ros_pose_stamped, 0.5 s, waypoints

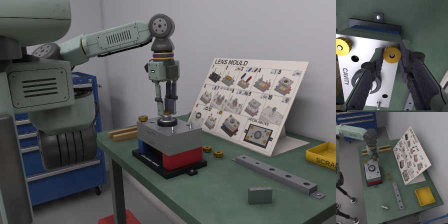R 557 94 986, 0 0 -100, 100 9 0, 26. Base. Camera 76 -605 1188, 56 79 -24, 81 -58 -4
pose: {position: {x: 0.5570, y: 0.0941, z: 0.9857}, orientation: {x: 0.674, y: 0.739, z: -0.001, w: 0.001}}
gripper: {position: 0.0260}
base: {forward: 0.0000, left: 0.0000, turn_left: 0.000}

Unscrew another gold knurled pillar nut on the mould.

pose: {position: {x: 0.5571, y: 0.0942, z: 0.9855}, orientation: {x: 0.494, y: 0.870, z: -0.001, w: -0.002}}
gripper: {position: 0.0207}
base: {forward: 0.0000, left: 0.0002, turn_left: 0.000}
